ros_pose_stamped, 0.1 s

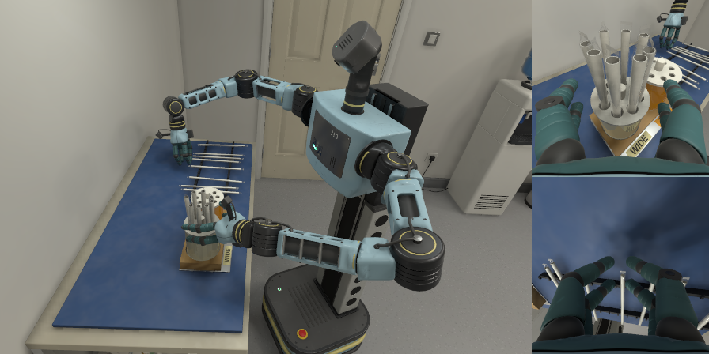R 494 -406 57, -8 22 -97, -39 -90 -17, 14, tips 19 -15 131, 19 15 131, -19 15 131, -19 -16 131. L 525 84 171, 42 -83 -37, -89 -45 0, 112, tips 19 64 131, 19 -64 131, -19 -64 131, -19 64 131. Base. Camera 668 727 795, -35 -73 -58, -92 39 7
right_pose: {position: {x: 0.4938, y: -0.4056, z: 0.0574}, orientation: {x: -0.973, y: 0.196, z: 0.060, w: 0.102}}
right_gripper: {position: 0.0143}
right_thumb: {thumb_x: 0.0185, thumb_y: -0.0152, thumb_z: 0.1310}
right_index: {index_x: 0.0186, index_y: 0.0153, index_z: 0.1310}
right_middle: {middle_x: -0.0186, middle_y: 0.0149, middle_z: 0.1311}
right_ring: {ring_x: -0.0186, ring_y: -0.0156, ring_z: 0.1313}
left_pose: {position: {x: 0.5246, y: 0.0840, z: 0.1708}, orientation: {x: 0.704, y: -0.435, z: 0.479, w: 0.293}}
left_gripper: {position: 0.1117}
left_thumb: {thumb_x: 0.0185, thumb_y: 0.0645, thumb_z: 0.1314}
left_index: {index_x: 0.0186, index_y: -0.0635, index_z: 0.1310}
left_middle: {middle_x: -0.0186, middle_y: -0.0635, middle_z: 0.1312}
left_ring: {ring_x: -0.0186, ring_y: 0.0641, ring_z: 0.1312}
base: {forward: 0.0000, left: 0.0000, turn_left: 0.000}

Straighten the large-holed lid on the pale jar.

right_pose: {position: {x: 0.4936, y: -0.4053, z: 0.0574}, orientation: {x: -0.973, y: 0.196, z: 0.060, w: 0.102}}
right_gripper: {position: 0.0141}
right_thumb: {thumb_x: 0.0185, thumb_y: -0.0144, thumb_z: 0.1309}
right_index: {index_x: 0.0186, index_y: 0.0146, index_z: 0.1309}
right_middle: {middle_x: -0.0186, middle_y: 0.0147, middle_z: 0.1311}
right_ring: {ring_x: -0.0186, ring_y: -0.0161, ring_z: 0.1312}
left_pose: {position: {x: 0.5329, y: 0.0677, z: 0.1657}, orientation: {x: 0.705, y: -0.435, z: 0.478, w: 0.293}}
left_thumb: {thumb_x: 0.0185, thumb_y: 0.0638, thumb_z: 0.1310}
left_index: {index_x: 0.0186, index_y: -0.0643, index_z: 0.1308}
left_middle: {middle_x: -0.0186, middle_y: -0.0636, middle_z: 0.1310}
left_ring: {ring_x: -0.0186, ring_y: 0.0634, ring_z: 0.1310}
base: {forward: 0.0000, left: 0.0001, turn_left: 0.000}
